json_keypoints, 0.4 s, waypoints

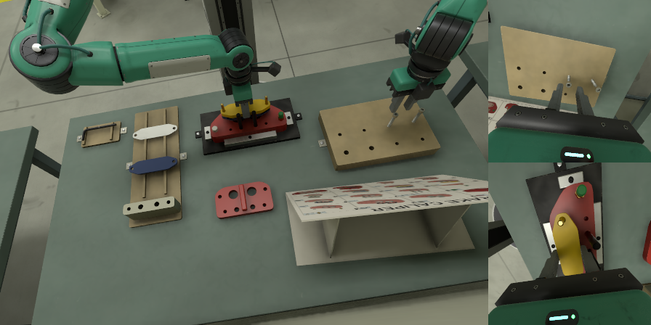R 397 -62 885, 1 0 -100, 99 -13 1, 43. L 563 317 924, 0 0 -100, 12 99 0, 27. Base. Camera 918 -126 1541, -46 2 -89, 25 96 -11
{"right": {"points": [396.1, -62.1, 1005.1, 365.5, -57.9, 884.9, 428.1, -66.0, 885.3]}, "left": {"points": [562.8, 316.8, 1043.8, 565.3, 340.1, 923.9, 559.7, 293.7, 923.8]}, "base": [0.0, 0.0, 0.000]}

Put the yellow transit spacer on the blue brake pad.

{"right": {"points": [395.4, -62.3, 1004.4, 359.2, -57.8, 884.2, 432.7, -67.4, 884.6]}, "left": {"points": [562.8, 316.7, 1043.8, 565.3, 340.0, 923.8, 559.7, 293.5, 923.8]}, "base": [0.0, 0.1, 0.000]}
